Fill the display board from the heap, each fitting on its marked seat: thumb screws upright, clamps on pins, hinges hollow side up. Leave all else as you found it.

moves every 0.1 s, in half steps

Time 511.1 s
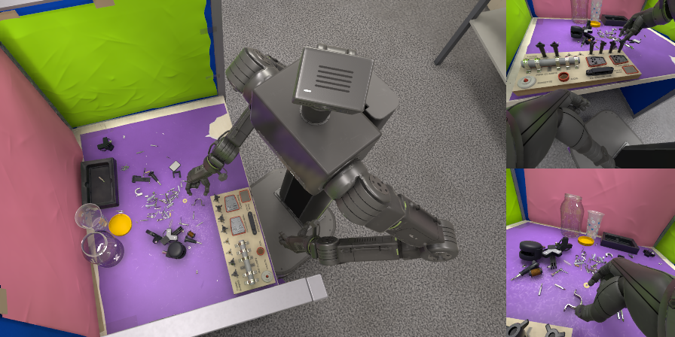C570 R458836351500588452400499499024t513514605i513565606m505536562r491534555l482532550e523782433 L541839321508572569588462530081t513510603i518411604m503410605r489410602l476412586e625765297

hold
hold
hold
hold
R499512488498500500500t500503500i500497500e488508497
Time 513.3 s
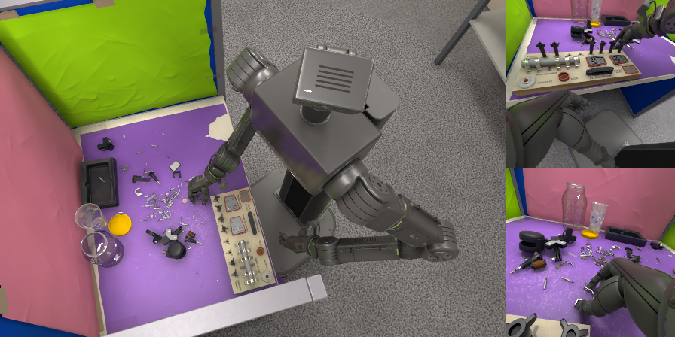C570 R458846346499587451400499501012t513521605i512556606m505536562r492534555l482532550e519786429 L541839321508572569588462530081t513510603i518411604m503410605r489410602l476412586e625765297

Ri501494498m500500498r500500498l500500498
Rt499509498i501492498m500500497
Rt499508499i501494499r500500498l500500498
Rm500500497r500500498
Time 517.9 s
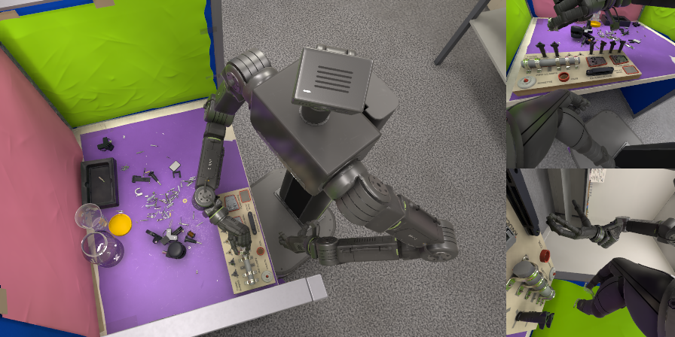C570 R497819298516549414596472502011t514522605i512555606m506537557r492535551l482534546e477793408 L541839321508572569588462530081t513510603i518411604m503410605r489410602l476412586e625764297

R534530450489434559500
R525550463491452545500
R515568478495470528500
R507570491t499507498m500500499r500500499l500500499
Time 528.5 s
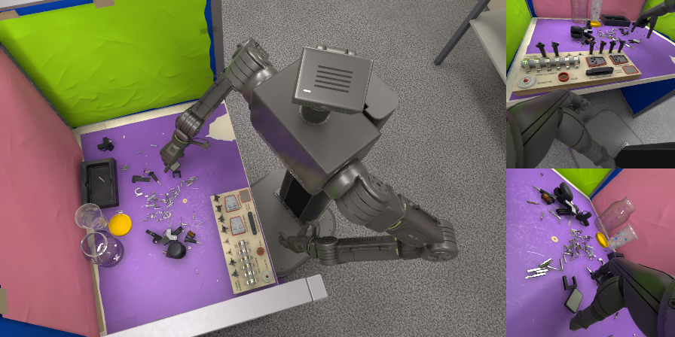C570 R436838379489599509435500424052t512496605i512584605m506536562r492534556l482532550e501775448 L541839321508572568588462530081t513510603i518411604m503410605r489410602l476412586e625765297

hold
Rt500497499
hold
Rt500507501i500498501
Rt500511498i499492501
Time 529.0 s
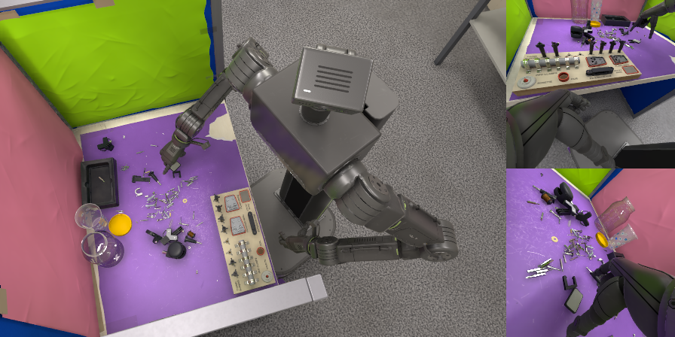C570 R436838379489599509435500424056t513493604i513588604m506536562r492534556l482532550e501776448 L541839321508572568588462530081t513510603i518411604m503410605r489410602l476412586e625765297

Rt500514493i500489496
Rt500513487i500489492
Rt500508490i500489487
Ri500497494
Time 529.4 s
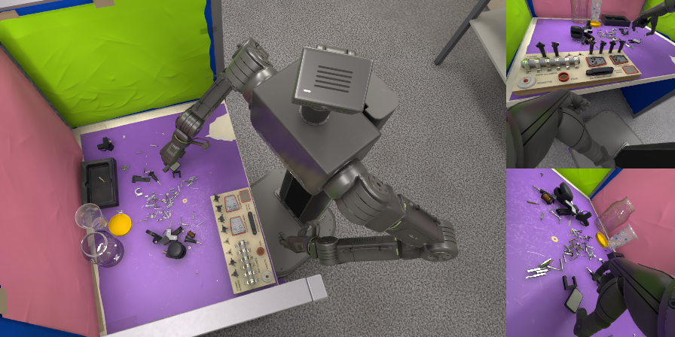C570 R436838379489599509435500424033t513508593i513571595m506536562r492534556l482532550e501776448 L541839321508572568588462530081t513510603i518411604m503410605r489410602l476412586e625765297

Rt500502497i500496494
Rt500502499i500499501
Rt500503499i500497500m500500498r500500498l500501499
Rt499500500i499500500m499500500r500499500l500501500
Rt500502500i500497498m500500499r500500499l500500499
Rt500499499i500500497m500500501r500500501l500500501
Rm500500501
Rt500499500l500500501
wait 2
R500502500
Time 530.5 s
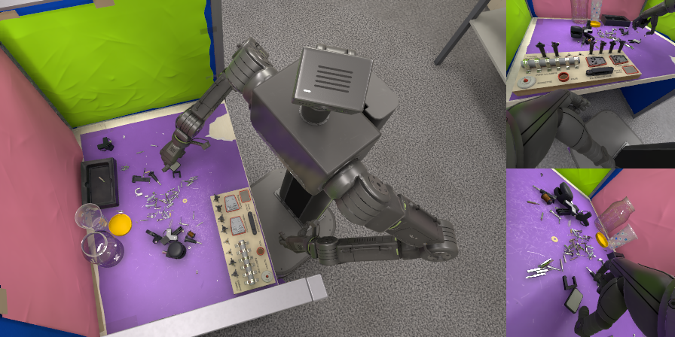C570 R436838379489599509435500424030t513510591i513569591m505536562r492534556l482533550e501776448 L541839321508572568588462530081t513510603i518411604m503410605r489410602l476412586e625765297

R498516504
R495532505
R493546507
R493554507
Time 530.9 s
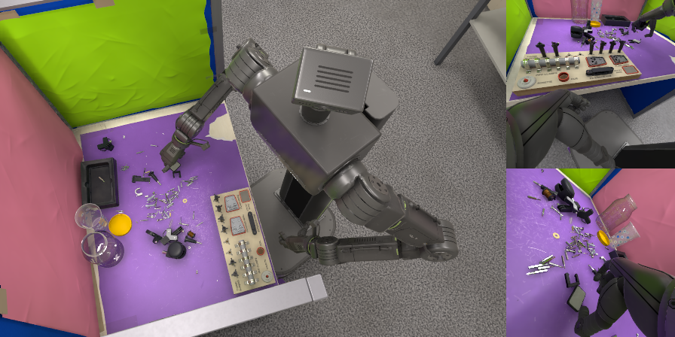C570 R435841380489599509435500424030t513510591i513569591m505536562r492534556l482533550e501776447 L541839321508572568588462530081t513510603i518411604m503410605r489410602l476412586e625765297

R495550505
R498542502
R500528500
hold
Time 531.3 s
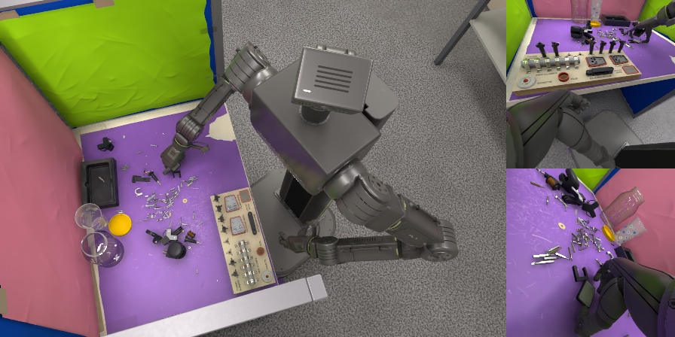C570 R435848380489599509435500424030t513510591i513569591m505536562r492534556l482533550e500778446 L541839321508572568588462530081t513510603i518411604m503410605r489410602l476412586e625765297

hold
hold
hold
Rt500501499i500497500
R500502500t501507499i501492500
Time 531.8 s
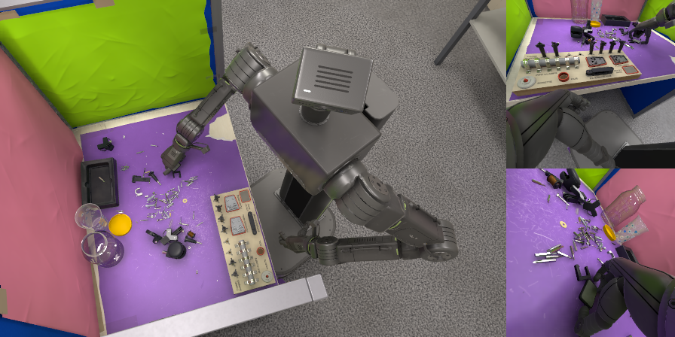C570 R435849380489599509435500424029t513510591i513568591m505536562r492534556l482533550e501778445 L541839321508572568588462530081t513510603i518411604m503410605r489410602l476412586e625765297

Rt501507500i501496500
Rt500503500i500496500m500500499r500500499l500500499
Rt500503499i501496499m500500497r500500497l500500498
Rt500501499i500497499l501500498
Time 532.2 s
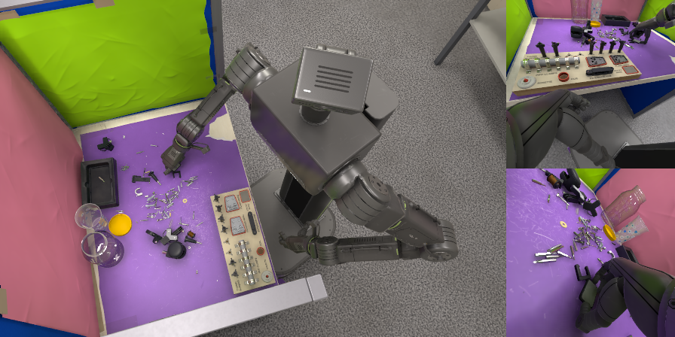C570 R435849380489599509435500424021t513516590i514563591m505537560r492534554l482533549e501778445 L541839321508572568588462530081t513510603i518411604m503410605r489410602l476412586e625765297

Rt500501500i500498500m500500497l501500498
Rt500501500m500500497r500500498l500500498
Rt500502500i500498500
Rt500503500r500501498l500501499
R500496500i500497500
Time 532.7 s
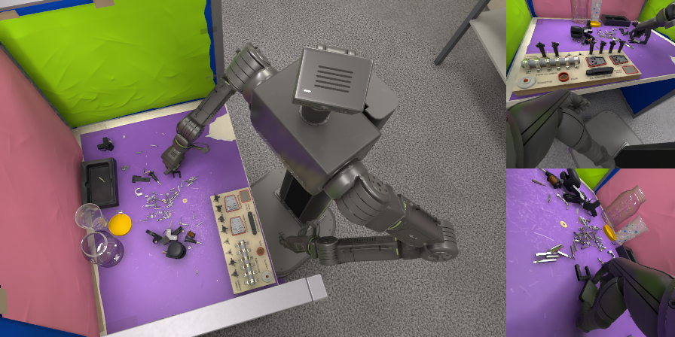C570 R435849380489599509435500424021t513516590i514562591m505537557r492534551l482533547e501778445 L541839321508572568588462530081t513510603i518411604m503410605r489410602l476412586e625765297

R500490500
R498484500
R498478500
R500474500
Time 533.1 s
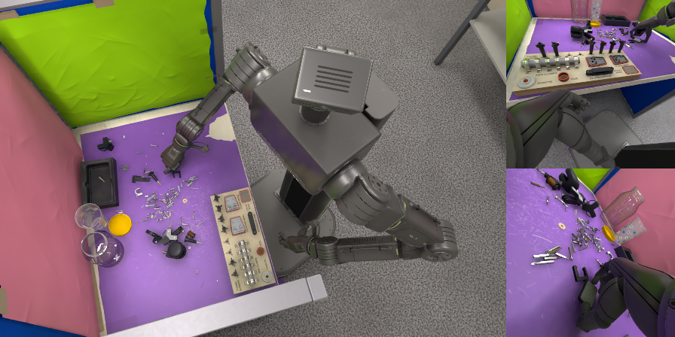C570 R435847380489599509435500424020t513516591i514562591m505537557r492535551l482534546e501778446 L541839321508572568588462530081t513510603i518411604m503410605r489410602l476412586e625765297

R500472500
R500472500
R500474500
R500480500
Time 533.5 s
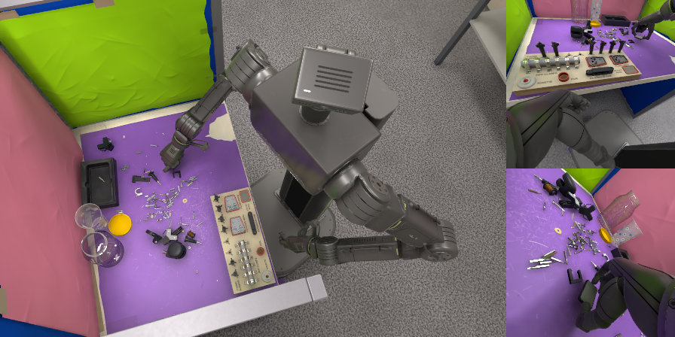C570 R435843380489599509435500424020t513516591i514562591m505537557r492535551l482534546e500776447 L541839321508572568588462530081t513510603i518411604m503410605r489410602l476412586e625765297

hold
hold
hold
hold
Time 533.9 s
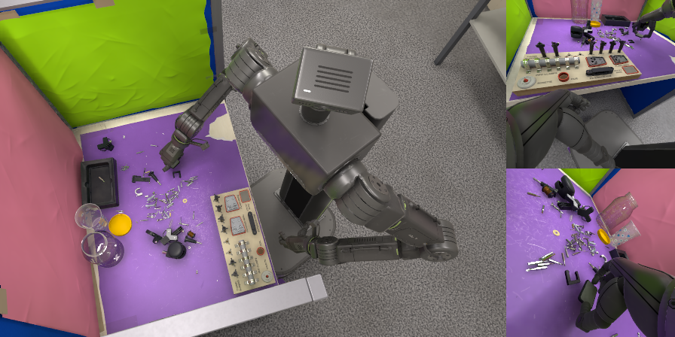C570 R435842380489599509435500424020t513516591i514562591m505537557r492535551l482534546e500776448 L541839321508572568588462530081t513510603i518411604m503410605r489410602l476412586e625765297

R505498493491496505500
R512496485480488512500
R521496474467480522500
R534494466458472531500
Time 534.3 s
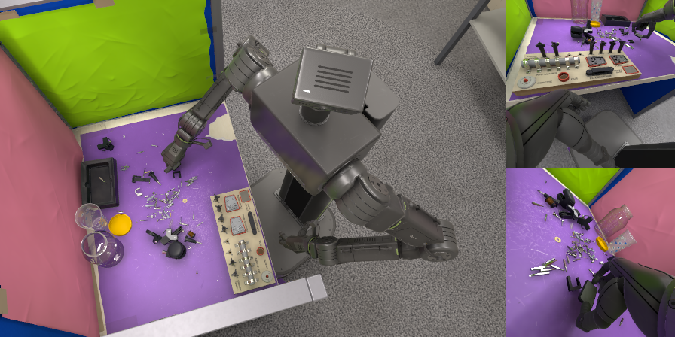C570 R437841377482598498440488421020t513516591i514562591m505537557r492535551l482534546e502774449 L541839321508572569588462530081t513510603i518411604m503410605r489410602l476412586e625765297

R560490455457464541500
R587486448460458548500t501504499i500496499l500500499
R611480445474456547500
R629480445493460543500t501505499m500501499r499500499
